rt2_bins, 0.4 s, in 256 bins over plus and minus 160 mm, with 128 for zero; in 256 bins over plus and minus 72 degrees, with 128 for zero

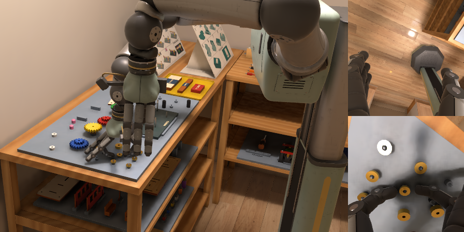R 543 -10 15, 3 1 -100, 96 27 3, 28, tips 0 -24 129, 23 103 129, 0 22 131, -23 103 129. L 447 393 326, 0 0 -100, 0 -100 0, 126, tips 0 76 145, 23 -74 147, 0 -74 147, -23 -74 147. Base. Camera 387 1302 806, -1 -90 -43, -100 -1 6

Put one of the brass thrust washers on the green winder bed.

0 127 128 126 128 128 128 199 128 128 128 128 128 128 128 128 128 128 128 128 128 128 128 128 128 128 0 128 128 128 128 128 128 128 128 128 128 128 128 128 128 128
